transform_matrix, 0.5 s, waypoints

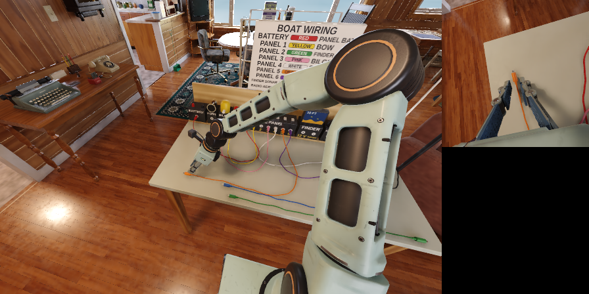R 390 379 64, 0 48 -87, 100 0 0, 22. Base. Camera -2 155 637, 68 17 -72, 24 -97 0
matrix: 0.003 1.000 0.004 0.390 0.875 -0.004 0.485 0.379 0.485 0.002 -0.875 0.064; gripper: 0.022
base: 0.000 0.000 0.000

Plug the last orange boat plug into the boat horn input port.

matrix: 0.004 1.000 0.004 0.388 0.875 -0.005 0.485 0.398 0.485 0.001 -0.875 0.025
